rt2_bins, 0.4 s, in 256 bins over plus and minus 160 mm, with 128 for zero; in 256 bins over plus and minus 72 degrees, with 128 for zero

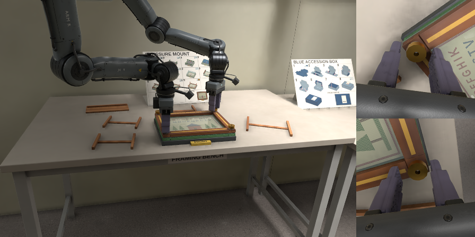R 292 -27 70, 0 0 -100, 13 -99 0, 40. L 497 236 69, 0 0 -100, -51 -86 0, 40. Base. Camera 371 -981 485, -3 93 -37, 100 4 3

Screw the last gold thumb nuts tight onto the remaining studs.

0 130 117 155 128 128 144 37 119 131 157 128 128 144 37 128 128 128
